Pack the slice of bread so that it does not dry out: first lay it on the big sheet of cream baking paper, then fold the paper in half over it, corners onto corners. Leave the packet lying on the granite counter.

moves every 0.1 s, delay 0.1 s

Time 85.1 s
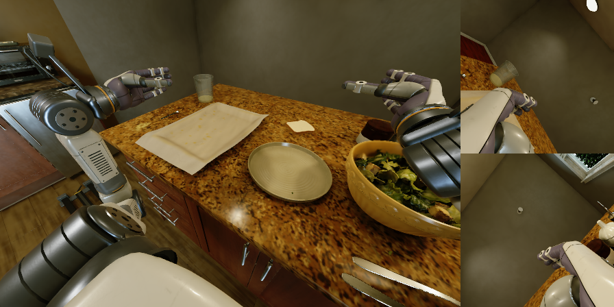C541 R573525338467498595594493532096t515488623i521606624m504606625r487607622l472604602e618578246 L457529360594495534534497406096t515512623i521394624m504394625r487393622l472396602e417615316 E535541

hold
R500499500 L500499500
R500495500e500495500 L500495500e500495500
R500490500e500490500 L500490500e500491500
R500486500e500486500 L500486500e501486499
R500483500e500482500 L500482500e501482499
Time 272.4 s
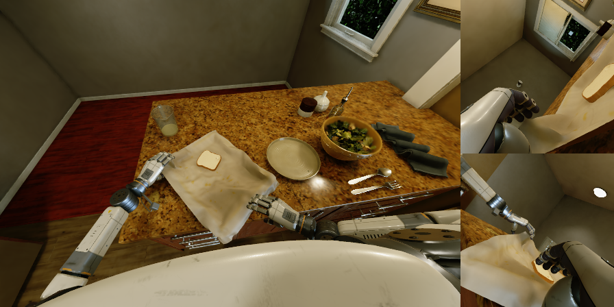C553 R526651293445577532433436538084t515497624i521596626m504596625r488597622l473596607e632578267 L426656349517568572457571444070t515496624i521411625m504410625r488410622l472408608e395624223 E491553

Lt500494500i500506500m500505500r500505500l501506501
Lt500495500i500506500m500505500r500505500
Lt500495500i500505500m500505500r500505500l500505500
Lt500496500i500505500m500505500r500505500l500504500
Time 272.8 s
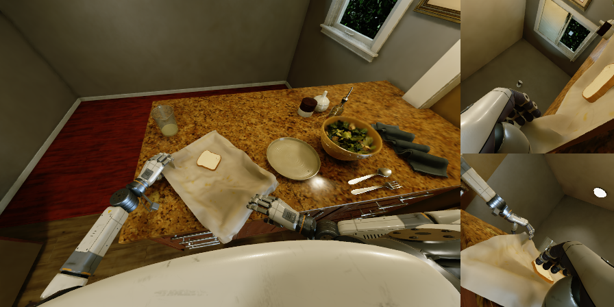C553 R526651293445577532433436538084t515497624i521596626m504596625r488597622l473596607e632578267 L426656349517568572457571444056t515489624i521419625m504416625r488416622l473415610e395624223 E491553

Lt500496500i500505500m500505500r500505500l500504500
Lt500496500i500505500m500505500r500505500l500504500
Lt500496500i500504500m500505500r500505500l500504500
Lt500496500i500504500m500505500r500505500l500504500
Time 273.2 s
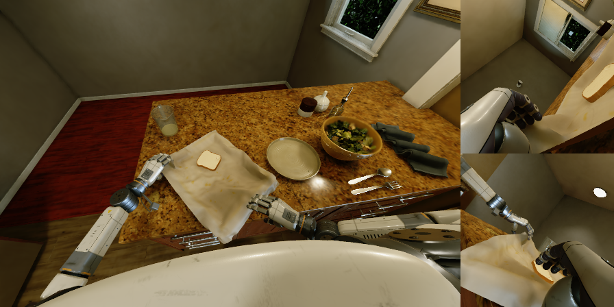C553 R526651293445577532433436538084t515497624i521596626m504596625r488597622l473596607e632578267 L426656349517568572457571444045t515484624i521425625m504423625r488422622l473420609e395624223 E491553

Li500504500m500505500r500505500l500504500
Lt500497500i500504500m500505500r500505500l500504500
Lt500497500i500504500m500505500r500505500l500504500
Lt500496500i500504500m500505500r500505500l500504500
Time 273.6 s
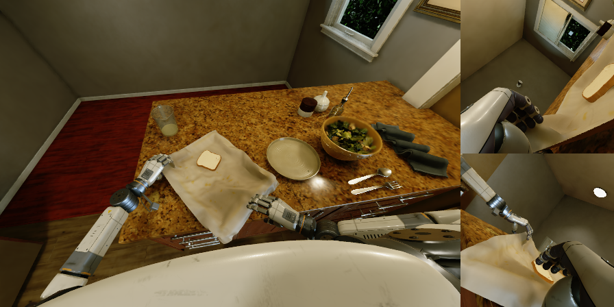C553 R526651293445577532433436538084t515497624i521596626m504596625r488597622l473596607e632578267 L426656349517568572457571444036t515480624i521430625m504429625r488428622l473425609e395624223 E491553

Lt500496500i500504500m500505500r500505500l500504500
Lt500496500i500504500m500505500r500505500l500504500
Lt500496500i500504500m500505500r500505500l500505500
Lt500496500i500504500m500505500r500505500l500505500
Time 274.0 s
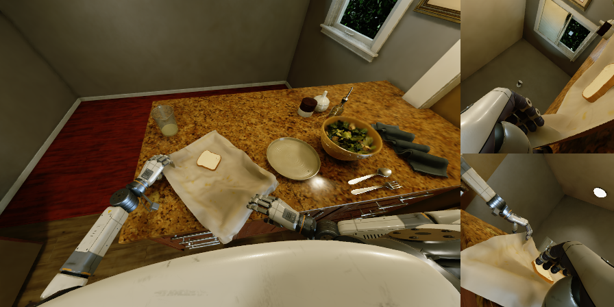C553 R526651293445577532433436538084t515497624i521596626m504596625r488597622l473596607e632578267 L426656349517568572457571444026t515476624i521435625m504435625r488434622l472430609e395624223 E491553

Lt500496500i500504500m500505500r500505500l500505500
Lt500496500i500504500m500505500r500505500l500505500
Lt500496500i500504500m500505500r500505500l500506500
Lt500496500i500504500m500505500r500505500l500506500
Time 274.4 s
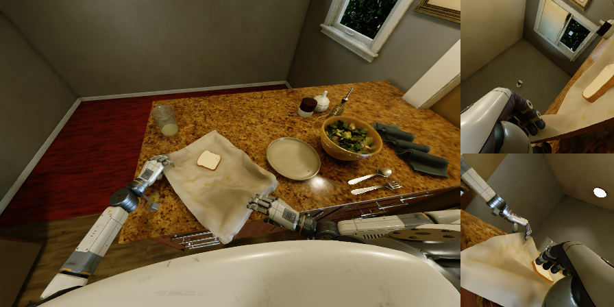C553 R526651293445577532433436538084t515497624i521596626m504596625r488597622l473596607e632578267 L426656349517568572457571444016t515471624i521440625m504441625r488441622l472436609e395624223 E491553

Lt500496500i500504500m500505500r500505500l500506500
Lt500496500i500504500m500505500r500505500l500506500
Lt500496500i500505500m500505500r500505500l500506500
Lt500495500i500505500m500505500r500505500l500506500
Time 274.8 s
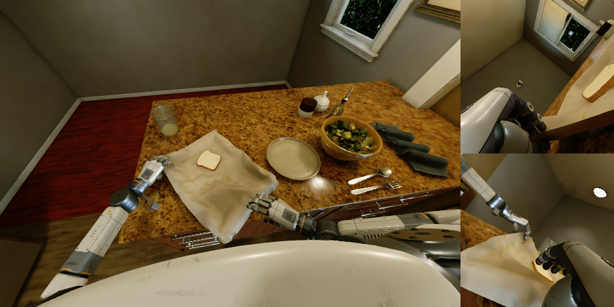C553 R526651293445577532433436538084t515497624i521596626m504596625r488597622l473596607e632578267 L426656349517568572457571444005t515466624i521445625m504448626r488447622l472444610e395624223 E491553

Lt500495500i500505500m500505500r500505500l501506500
Lt499495500i500505499
Lt499494500i500505499
Lt500493500
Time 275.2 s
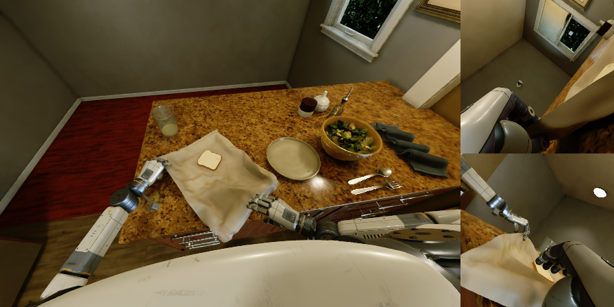C553 R526651293445577532433436538084t515497624i521596626m504596625r488597622l473596607e632578267 L426656349517568572457571444000t515464625i521449626m504451626r488452622l473451610e395624223 E491553

Lt500493498m500504498
Lt501484494i499509497m501506497
Lt502476490i499514495m501508496
Lt503474489i499514494
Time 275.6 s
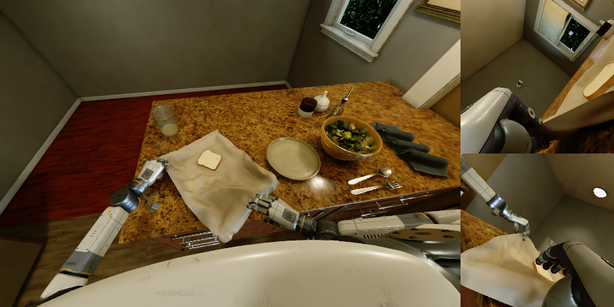C553 R526651293445577532433436538084t515497624i521596626m504596625r488597622l473596607e632578267 L426656349517568572457571444000t515463625i521450626m504452626r488452622l473451610e395624223 E491553

hold
L499501500m501507496
Lt503475490i495511495
L500502500
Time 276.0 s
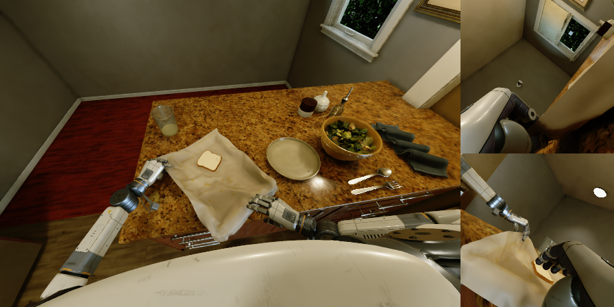C553 R526651293445577532433436538084t515497624i521596626m504596625r488597622l473596607e632578267 L425656349517568572456571444000t515460624i525452625m505452626r488453622l473451610e395624223 E491553

hold
L500501500
L500501500
hold
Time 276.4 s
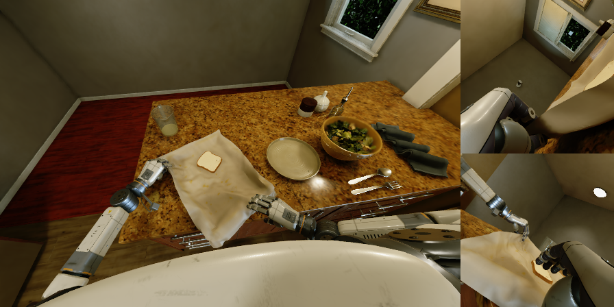C553 R526651293445577532433436538084t515497624i521596626m504596625r488597622l473596607e632578267 L425657349517568572456571444000t514459624i522450625m505451627r488453622l473451610e396624223 E491553

L500501500
L500501500
L500502500
hold
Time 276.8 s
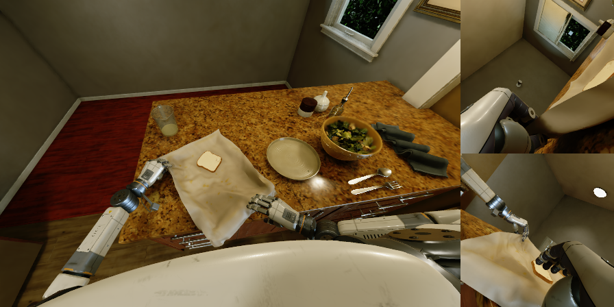C553 R526651293445577532433436538084t515497624i521596626m504596625r488597622l473596607e632578267 L425657349517568572457571444000t514459624i522450625m505451627r488453622l473451610e396624223 E491553

L500501500
L500501500
L500502500
hold
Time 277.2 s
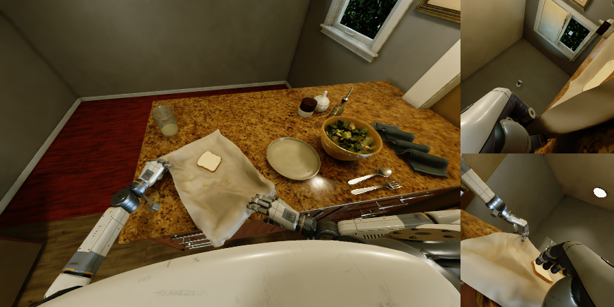C553 R526651293445577532433436538084t515497624i521596626m504596625r488597622l473596607e632578267 L425658349517568572457571444000t514459624i522450626m505451627r488453622l473451610e397625224 E491553

L500501500
L500501500
L500502500
hold
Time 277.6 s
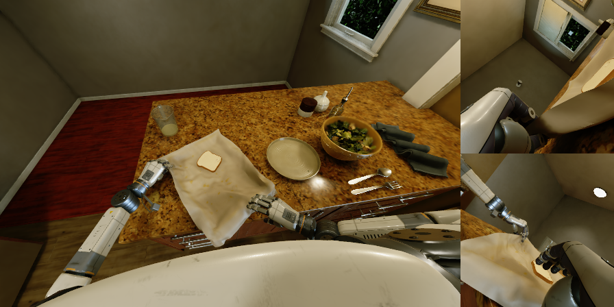C553 R526651293445577532433436538084t515497624i521596626m504596625r488597622l473596607e632578267 L425659349517568572456571444000t514459624i522450626m505451627r488453622l473451610e397625224 E491553

L500501500
L500501500
hold
L500501500
hold
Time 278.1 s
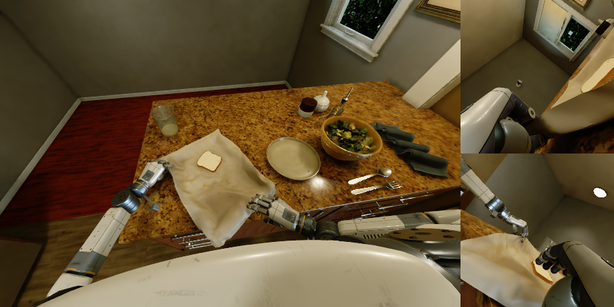C553 R526651293445577532433436538084t515497624i521596626m504596625r488597622l473596607e632578267 L425659349517568572456571444000t514459624i522450626m505451627r488453622l473451610e398625224 E491553

L501501501
L503502505499503499500
L505504510497506498500
L505504514495508497500e492495523
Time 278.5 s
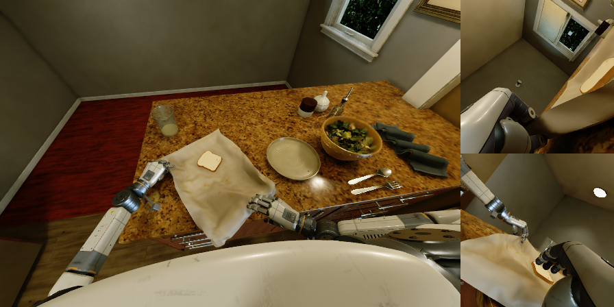C553 R526651293445577532433436538084t515497624i521596626m504596625r488597622l473596607e632578267 L426660351520568570456570445000t514459624i522450626m505451627r488453622l473451610e396625227 E491553

L505505515495508497500e492495525
L505505514495508497500e493494525
L505504513495508497500e495494525
L505504513495508498500
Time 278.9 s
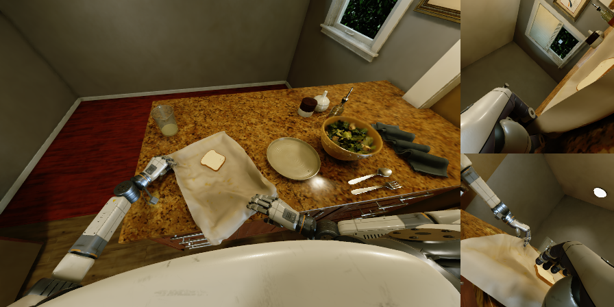C553 R526651293445577532433436538084t515497624i521596626m504596625r488597622l473596607e632578267 L429662356531572562452568445000t514459624i522450626m505451627r488453622l473451610e394622238 E491553

L505505512496507498500
L503503508
L502501502499501499500
hold
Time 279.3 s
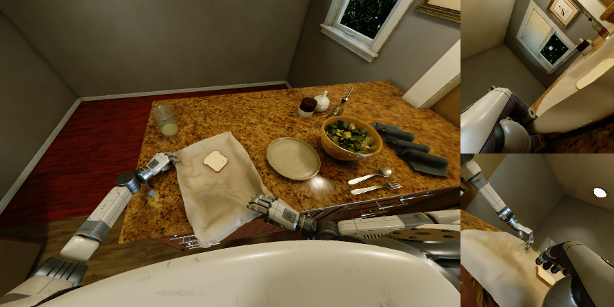C553 R526651293445577532433436538084t515497624i521596626m504596625r488597622l473596607e632578266 L431664360538574556450567446000t514459624i522450625m505451627r488453622l473451610e394621244 E491553

hold
hold
hold
hold
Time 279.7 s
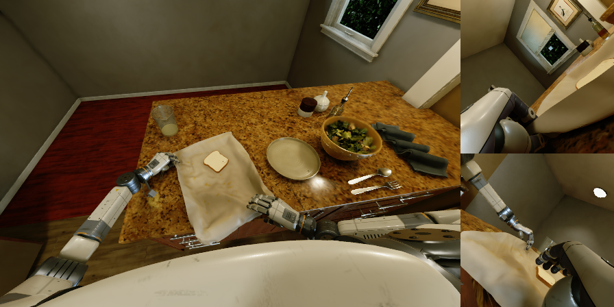C553 R526651293445577532433436538084t515497624i521596626m504596625r488597622l473596607e632578267 L431663360538574556450567446000t514459624i522450625m505451627r488453622l473451610e394621244 E491553

hold
hold
hold
hold
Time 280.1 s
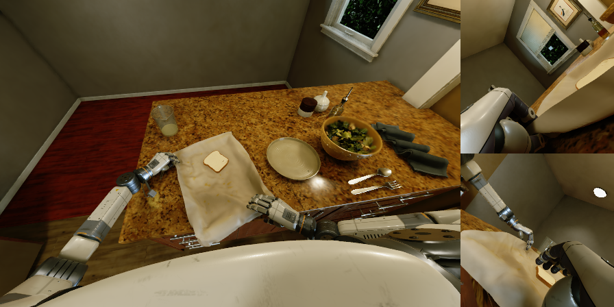C553 R526651293445577532433436538084t515497624i521596626m504596625r488597622l473596607e632578267 L431663360538574556450567446000t514459624i522450625m505451627r488453622l473451610e394621244 E491553

hold
hold
hold
hold
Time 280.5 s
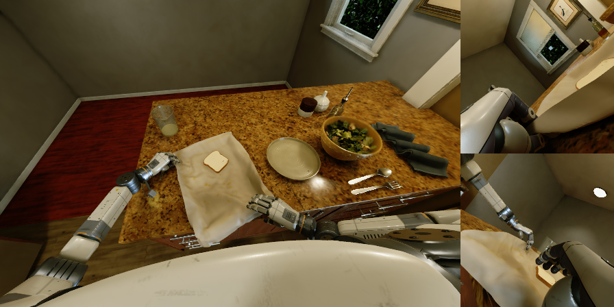C553 R526651293445577532433436538084t515497624i521596626m504596625r488597622l473596607e632578267 L431663360538574556450567445000t514459624i522450625m505451627r488453622l473451610e394621244 E491553

hold
hold
hold
hold
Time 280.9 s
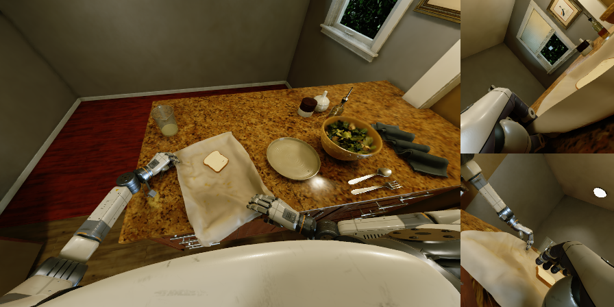C553 R526651293445577532433436538084t515497624i521596626m504596625r488597622l473596607e632578267 L431663360538574556450567445000t514459624i522450625m505451627r488453622l473451610e394621244 E491553

hold
hold
hold
hold
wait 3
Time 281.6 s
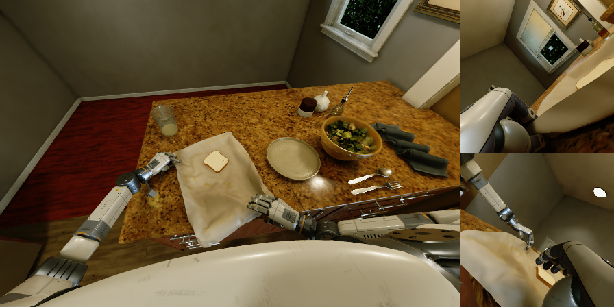C553 R526651293445577532433436538084t515497624i521596626m504596625r488597622l473596607e632578267 L431663360538574556450567446000t514459624i522450625m505451627r488453622l473451610e394621244 E491553

hold
hold
hold
hold
hold
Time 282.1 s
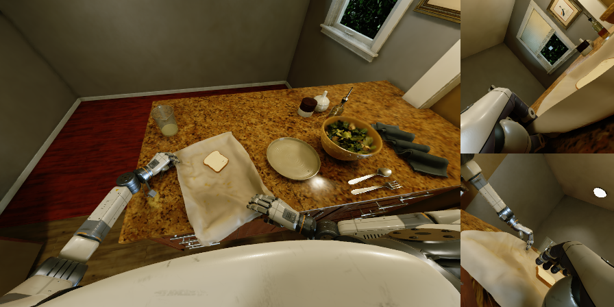C553 R526651293445577532433436538084t515497624i521596626m504596625r488597622l473596607e632578267 L431663360538574556450567446000t514459624i522450625m505451627r488453622l473451610e394621244 E491553

hold
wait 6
R498487505500501501500
R496474511499502501500
R492467517498503501500
